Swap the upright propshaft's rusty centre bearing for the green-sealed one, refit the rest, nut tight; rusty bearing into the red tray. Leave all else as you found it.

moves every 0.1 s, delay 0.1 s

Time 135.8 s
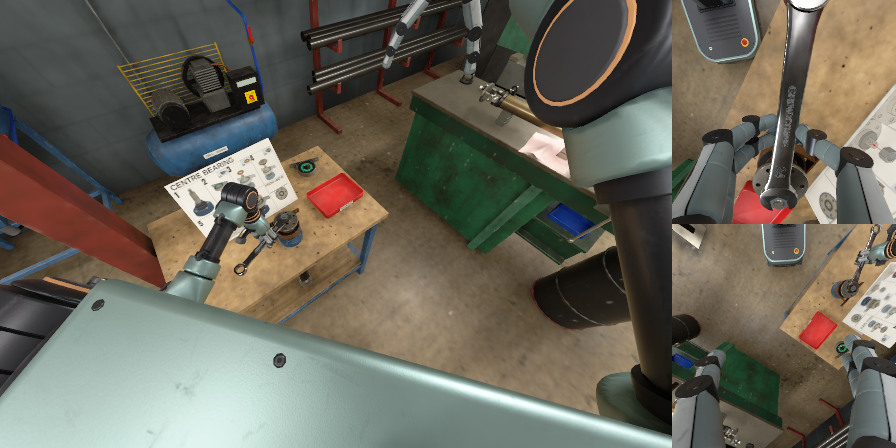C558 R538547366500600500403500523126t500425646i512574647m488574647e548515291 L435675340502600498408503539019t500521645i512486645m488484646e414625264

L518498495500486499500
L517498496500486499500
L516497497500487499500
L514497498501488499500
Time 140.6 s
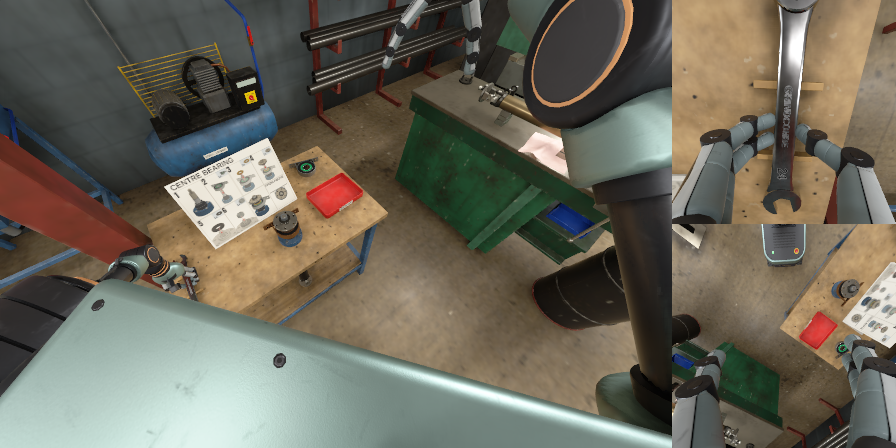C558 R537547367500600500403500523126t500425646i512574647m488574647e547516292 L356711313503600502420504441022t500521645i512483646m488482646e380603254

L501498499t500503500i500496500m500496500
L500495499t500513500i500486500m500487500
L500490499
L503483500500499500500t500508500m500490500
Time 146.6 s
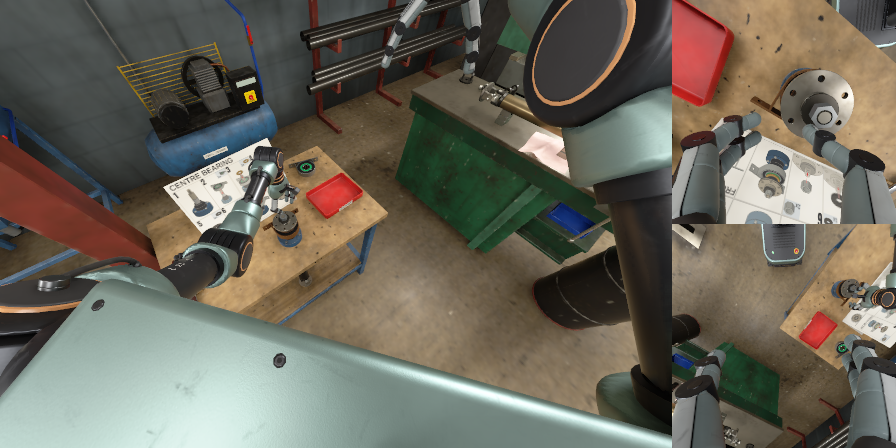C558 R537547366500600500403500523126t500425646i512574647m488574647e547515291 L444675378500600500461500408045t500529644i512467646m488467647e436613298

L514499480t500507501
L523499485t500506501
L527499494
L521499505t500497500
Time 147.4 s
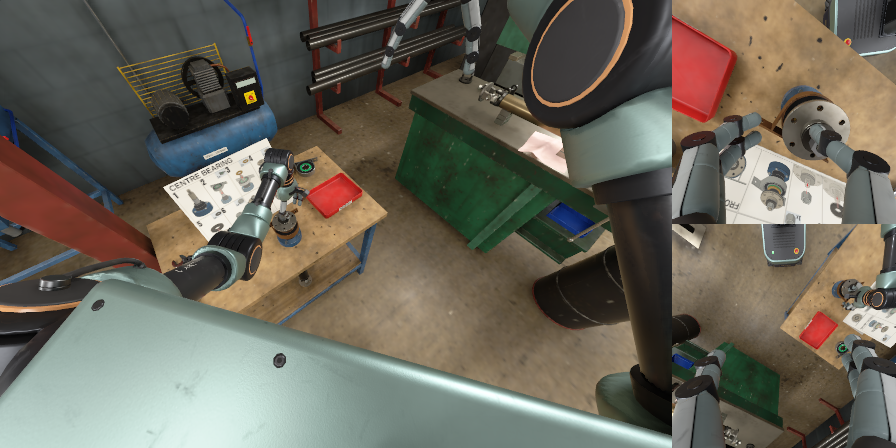C558 R537547366500600500403500523126t500425646i512574647m488574647e545516291 L453675377501600500461500408052t500536646i512467646m488467647e440614297

L472498501
L479500491t500504500
L489500484t500506501
L503500480t500506501
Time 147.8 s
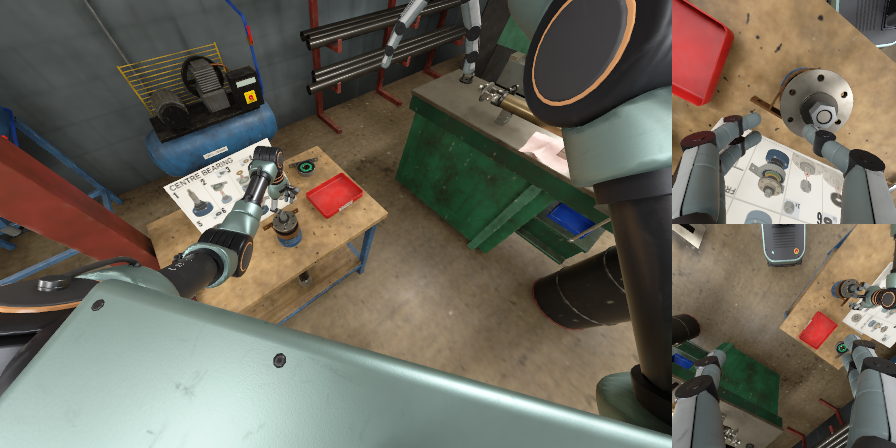C558 R537547366500600500403500523126t500425646i512574647m488574647e547515291 L444675377500600500461500408047t500531645i512467646m488467647e436613298

L514499481t500504501
L523499486t500504501
L527499495
L522498505t500497500
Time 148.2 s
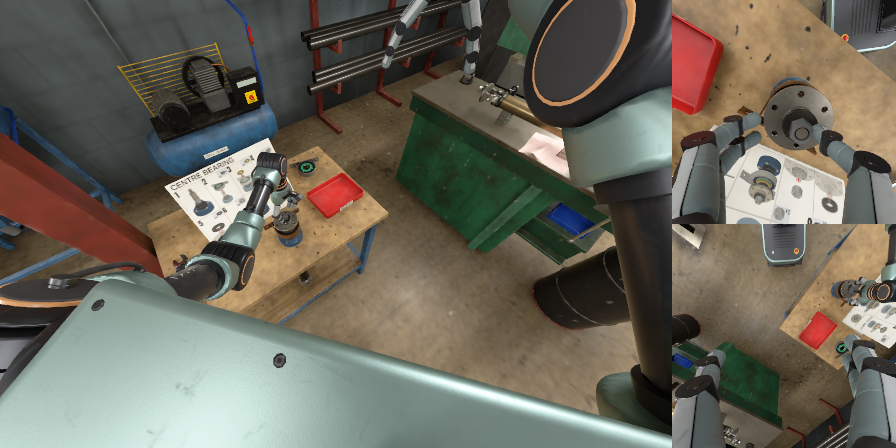C558 R537547366500600500403500523126t500425646i512574647m488574647e547515292 L450675372500600500460500408055t500540646i512467646m488467647e437617293

L511498512t500495499
L497499516t500494499
L488499514
L487498509
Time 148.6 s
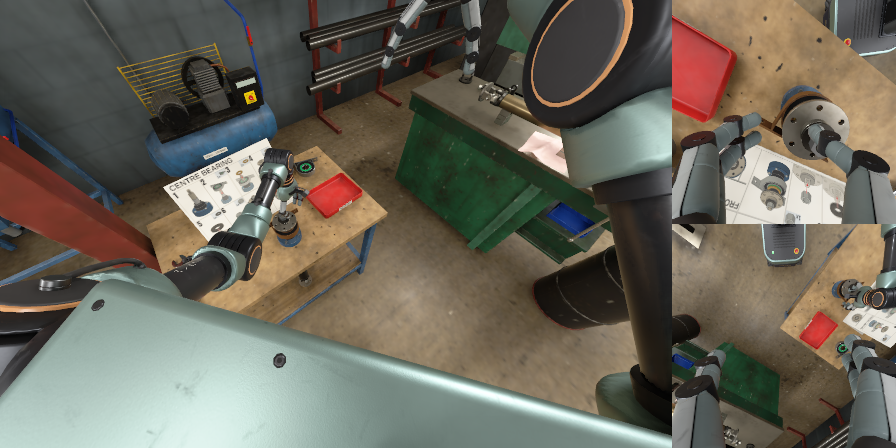C558 R537547366500600500403500523126t500425646i512574647m488574647e545516291 L452675377501600500461500408050t500534645i512467646m488467647e440614297

hold
hold
Lt500504501
Lt500505501
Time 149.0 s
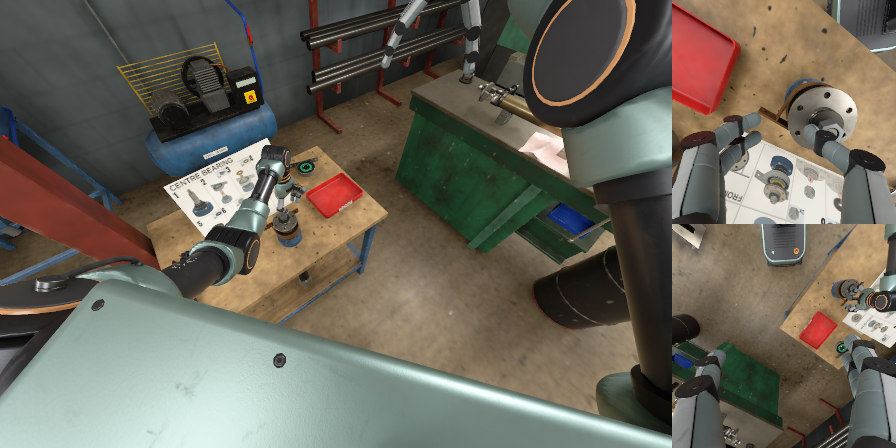C558 R537547366500600500403500523126t500425646i512574647m488574647e546515291 L450675379500600500461500408045t500530645i512467646m488467647e440612300

L492500497t500507501
L482500497
L480500491t500508501
L487501484t500509501
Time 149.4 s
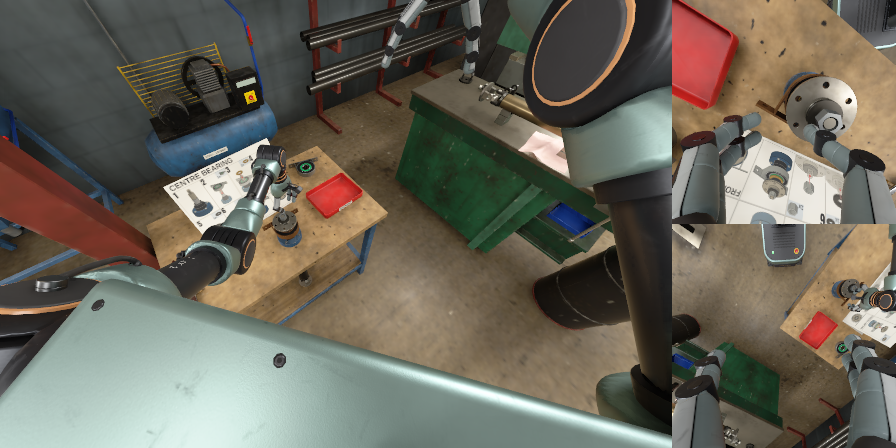C558 R537547366500600500403500523126t500425646i512574647m488574647e546515291 L445674379500600500461500408046t500531645i512467646m488467647e437612299

L499501480t500509501
L511500479
L521499484
L526499493
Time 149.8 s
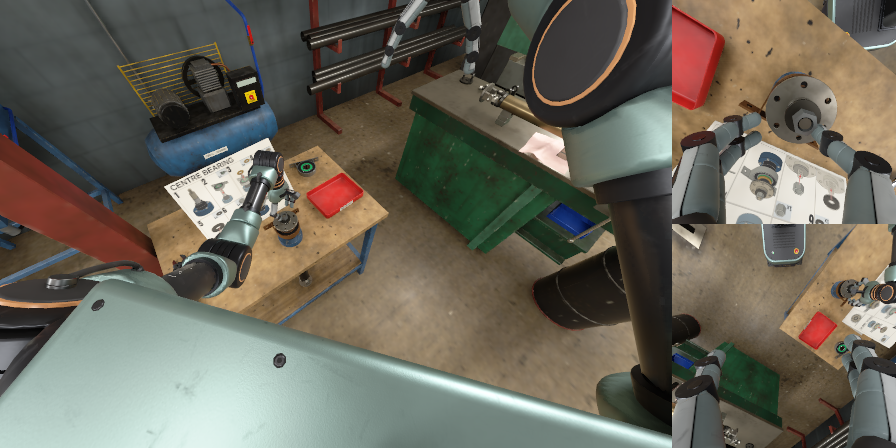C558 R537547366500600500403500523126t500425646i512574647m488574647e547515291 L447675373500600500460500408056t500540646i512467646m488467647e436616294

L522498503t500498500
L512499511t500495500
L500499514t500494500
L488498515t500493500
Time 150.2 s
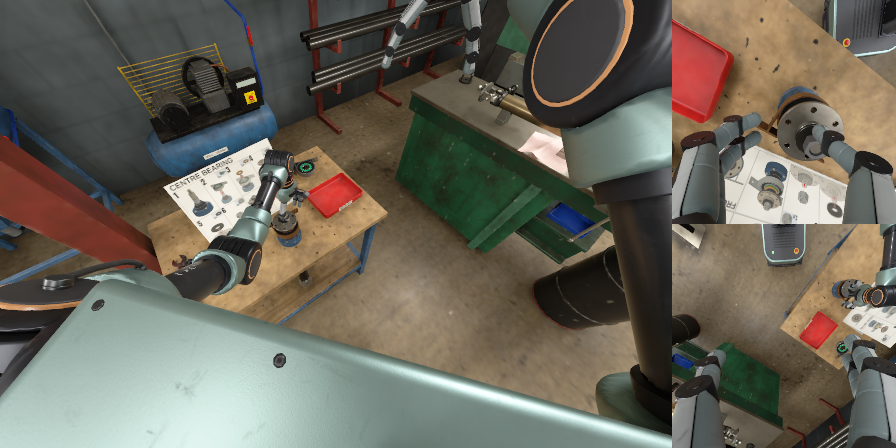C558 R537547366500600500403500523126t500425646i512574647m488574647e546516292 L453675376500600500461500408055t500539646i512467646m488467647e440615296

L479498510t500495499
L472499503t500498500
L477501493t500503500
L485501485t500505501
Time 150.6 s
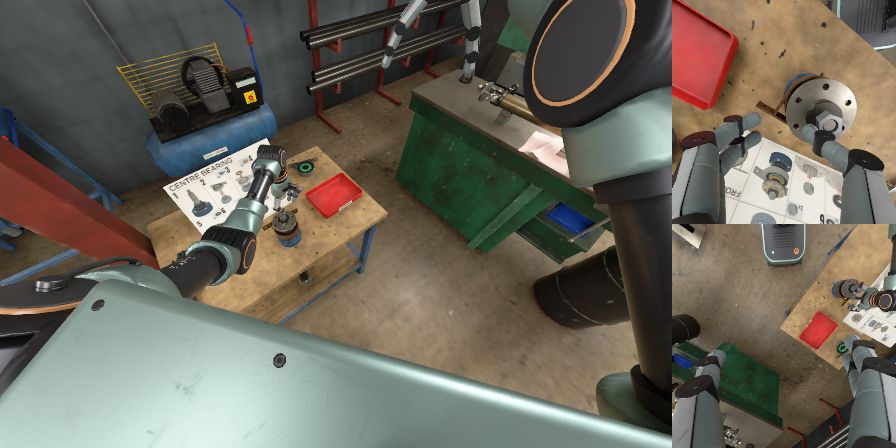C558 R537547366500600500403500523126t500425646i512574647m488574647e546515291 L446674379500600500461500408044t500529645i512467646m488467647e437612299

L500500480t500506501
L512498480t500505501
L521498485t500504500
L527499493t500501500
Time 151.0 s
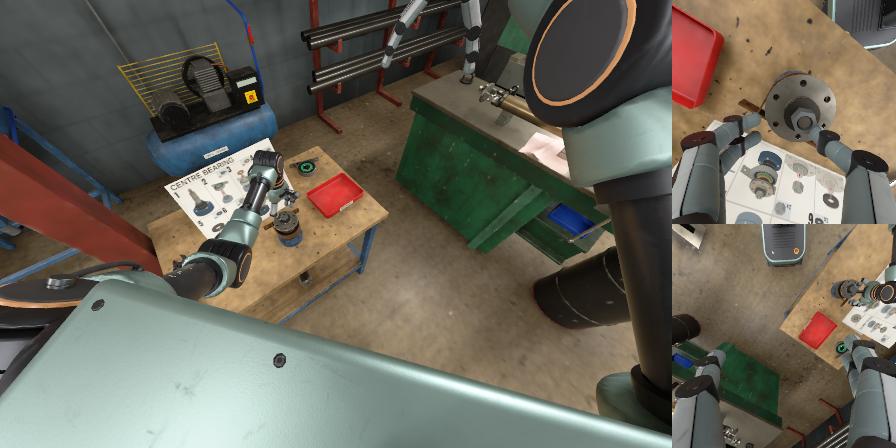C558 R537547366500600500403500523126t500425646i512574647m488574647e547515291 L447675373500600500460500408053t500537646i512467646m488467647e436616294

L523498503
L514498512t500495500
L500499516t500494499
L489499515
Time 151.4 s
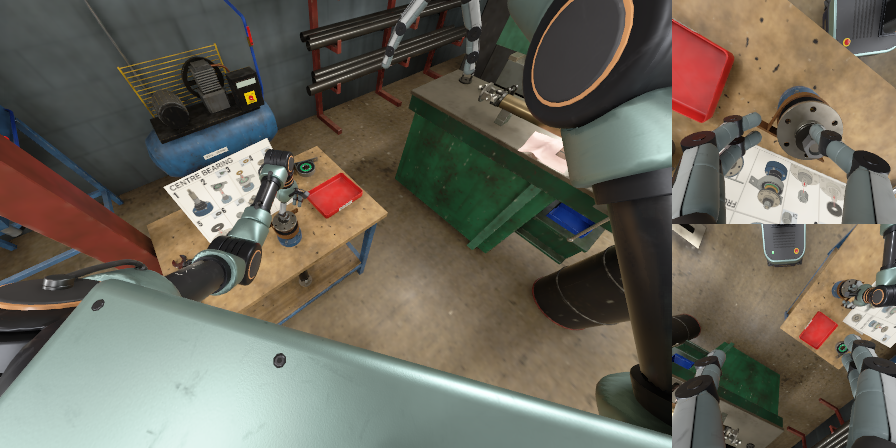C558 R537547366500600500403500523126t500425646i512574647m488574647e546516292 L453675376500600500461500408053t500537646i512467646m488467647e440616296

L479498510
L473499503
L479500492
L487500484t500505501
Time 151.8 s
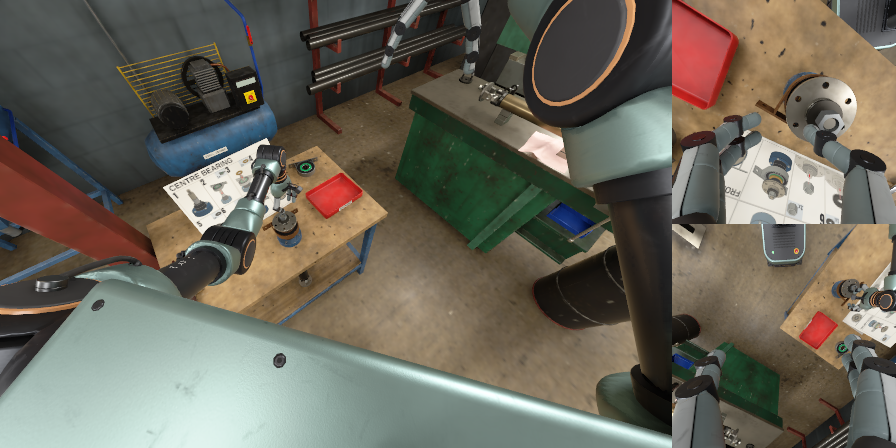C558 R537547366500600500403500523126t500425646i512574647m488574647e546515291 L445674379500600500461500408046t500531644i512467646m488467647e438612299

L501499482t500504501
L512498482t500503501
L521498487
L525499495
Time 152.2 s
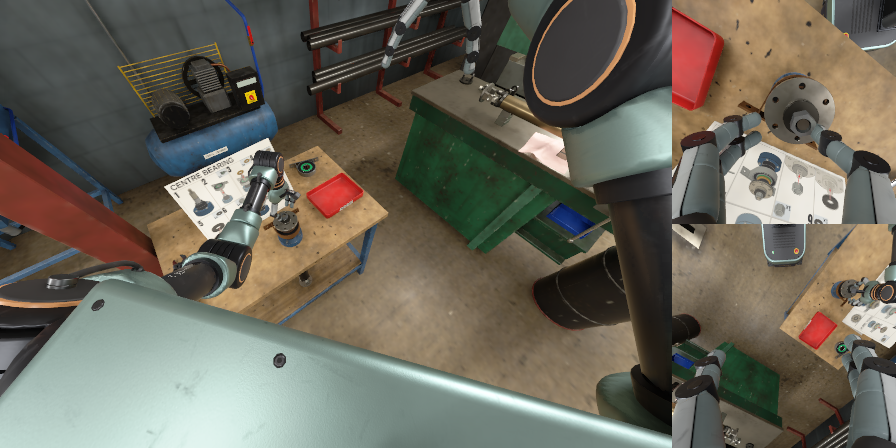C558 R537547366500600500403500523126t500425646i512574647m488574647e547515292 L447675373500600500461500408054t500538646i512467646m488467647e436617294

L521498504t500496500
L512498512
L499499515t500497500
L488499514t500497499
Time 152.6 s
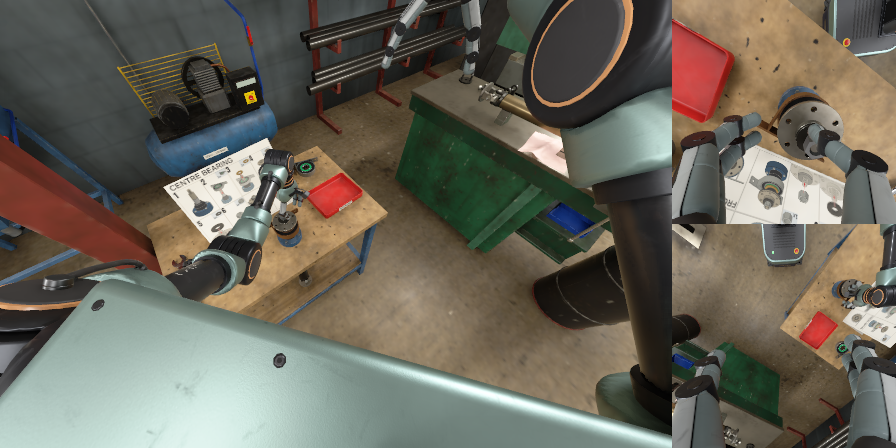C558 R537547366500600500403500523126t500425646i512574647m488574647e546516291 L453674376500600500461500408051t500535646i512467646m488467647e440615296

L479498509
L475499502t500502500
L479500493t500505501
L488500485t500506501
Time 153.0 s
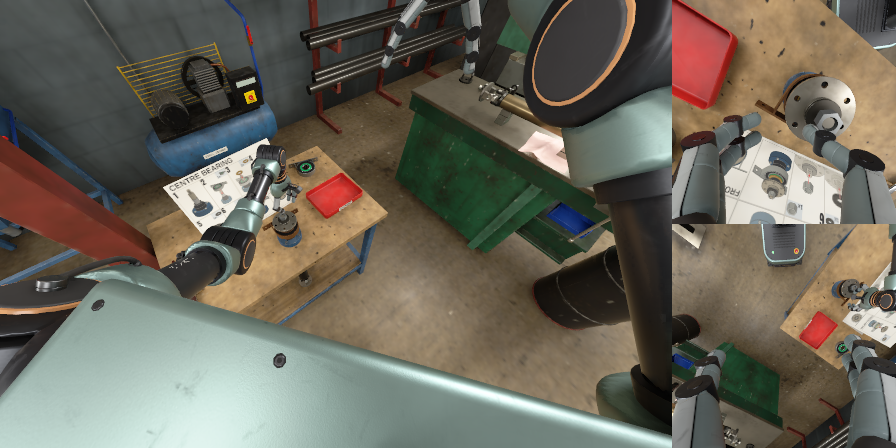C558 R537547366500600500403500523126t500425646i512574647m488574647e546515291 L445674379500600500461500408046t500530645i512467646m488467647e437612299

L501498482t500505501
L511498482
L510498481t500502500
L501498480t500499500
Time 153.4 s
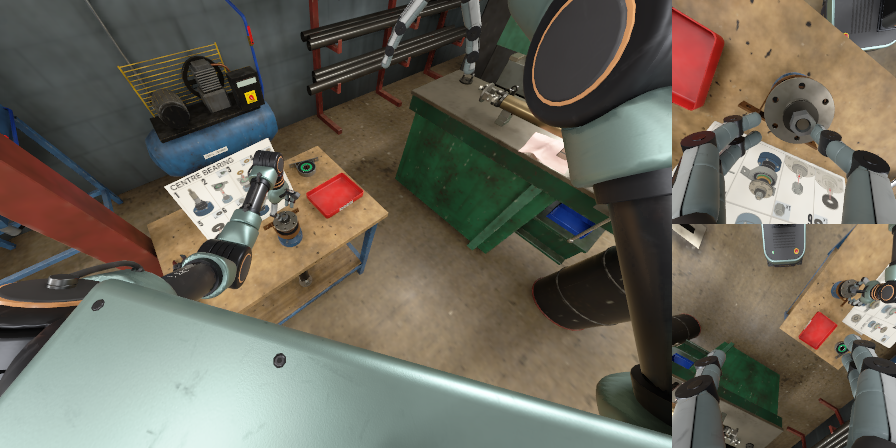C558 R537547366500600500403500523126t500425646i512574647m488574647e547515292 L446674372500600500460500408053t500537646i512467646m488467647e436617294

L496498485t500498500
L497499493t500498500
hold
hold
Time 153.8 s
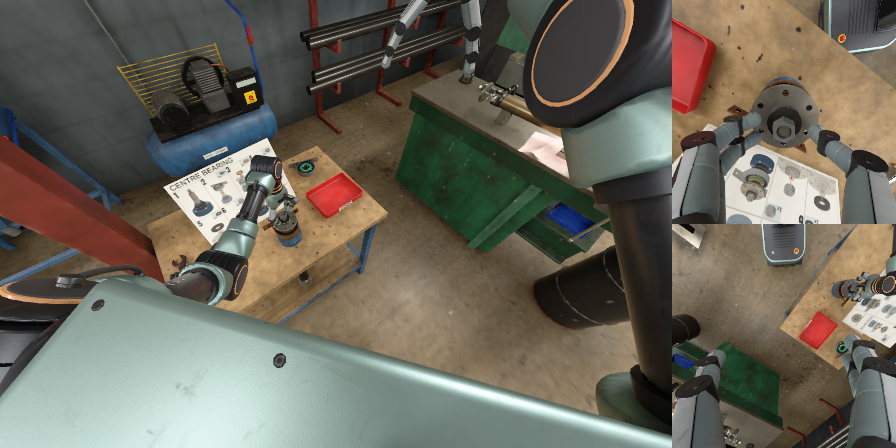C558 R537547366500600500403500523126t500425646i512574647m488574647e546516292 L445674368500600500461500408051t500535646i512467646m488467647e433620289

hold
hold
L501499498500495500500t500497500i500502501m500503500
L500499498500490500500t500488500i500510501m500511500
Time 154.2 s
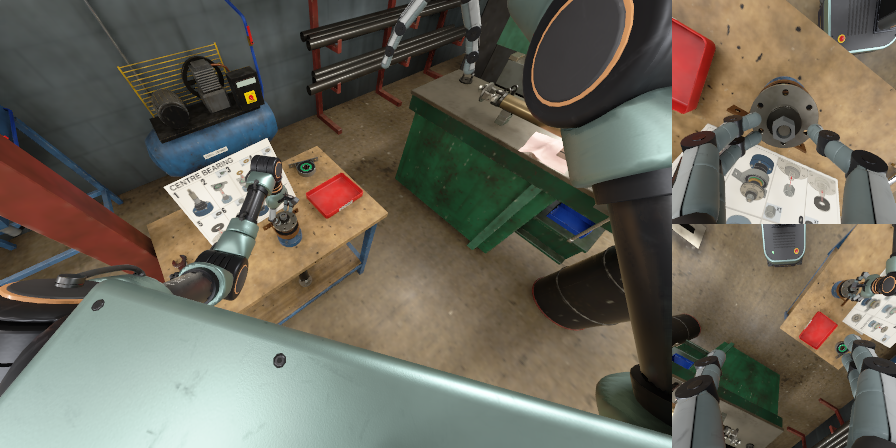C558 R537547366500600500403500523126t500425646i512574647m488574647e546516291 L445674368500600500461500408051t500535646i512467646m488467647e433620288

L500499498500492500500t500487500i500512500m500513500
Lt500487500i500513500m500513500
Lt500495499i500504499m500504499
Lt500486495i500511497m500511497
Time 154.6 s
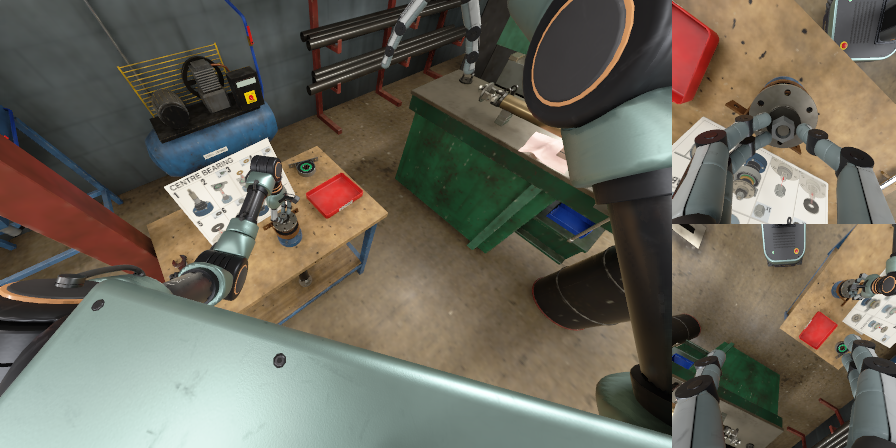C558 R537547366500600500403500523126t500425646i512574647m488574647e546515291 L445674368500600500470500405024t500521646i512479647m488480647e433620288

Lt500497499i500502499m500502499
Lt500488496i500509497m500510497
Lt500480492i500515495m500516494
Lt500476488i500518493m500519492
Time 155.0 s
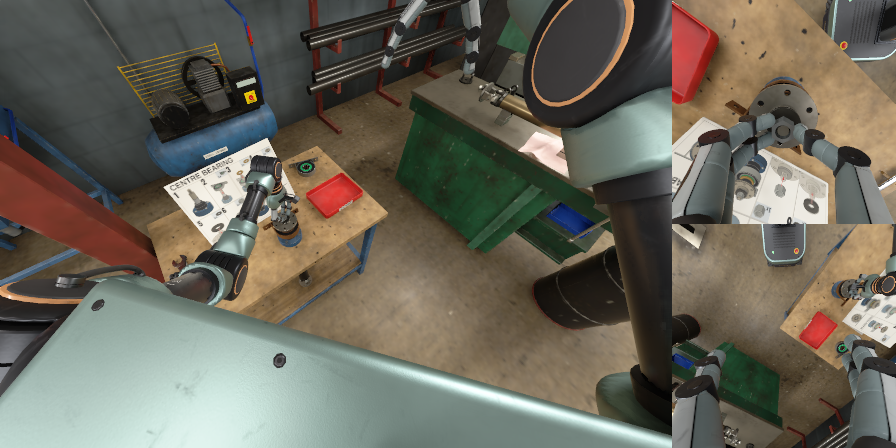C558 R537547366500600500403500523126t500425646i512574647m488574647e546515291 L445674368500600500470500405017t500517645i512483646m488483646e433620288

Lt500478490i500515495m500518493
Lt500481491i500513495m500516494
Lt500483493i500512496m500515495
Lt500484493i500511496m500514495
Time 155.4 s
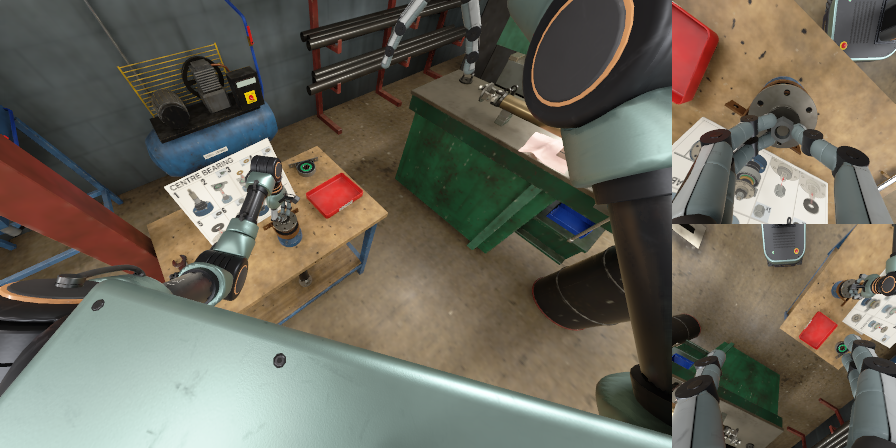C558 R537547366500600500403500523126t500425646i512574647m488574647e546516291 L445674368500600500470500405016t500516644i512484646m488483646e433620289

Lt500485494
Lt500486494i500510497m500513496
Li500509497m500512496
L501496499t500487494
L501494499t500487495i500508497m500511496
